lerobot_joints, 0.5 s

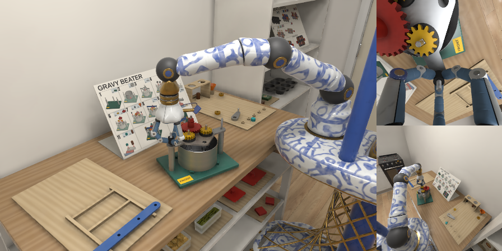R joints -68 56 -28 51 24 77 -66, 402 513 1012, 0 0 -100, -37 93 1, 14, tips 0 -17 131, 13 7 132, -12 7 132. Torso joints 584. Base. Camera -200 1094 1526, 59 -65 -47, -74 -67 0
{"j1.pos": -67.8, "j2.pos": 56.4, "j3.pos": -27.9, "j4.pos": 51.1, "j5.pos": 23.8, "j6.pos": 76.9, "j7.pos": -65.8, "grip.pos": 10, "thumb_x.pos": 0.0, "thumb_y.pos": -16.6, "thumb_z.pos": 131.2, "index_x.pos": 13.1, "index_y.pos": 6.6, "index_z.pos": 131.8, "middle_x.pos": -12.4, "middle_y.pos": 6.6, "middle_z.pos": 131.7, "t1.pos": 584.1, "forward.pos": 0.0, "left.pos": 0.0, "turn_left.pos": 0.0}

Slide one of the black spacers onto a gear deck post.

{"j1.pos": -67.9, "j2.pos": 56.6, "j3.pos": -27.6, "j4.pos": 51.8, "j5.pos": 23.8, "j6.pos": 75.9, "j7.pos": -65.9, "grip.pos": 11, "thumb_x.pos": 0.0, "thumb_y.pos": -17.8, "thumb_z.pos": 131.3, "index_x.pos": 14.2, "index_y.pos": 7.1, "index_z.pos": 131.9, "middle_x.pos": -13.5, "middle_y.pos": 7.2, "middle_z.pos": 131.8, "t1.pos": 584.1, "forward.pos": 0.0, "left.pos": -0.2, "turn_left.pos": 0.0}
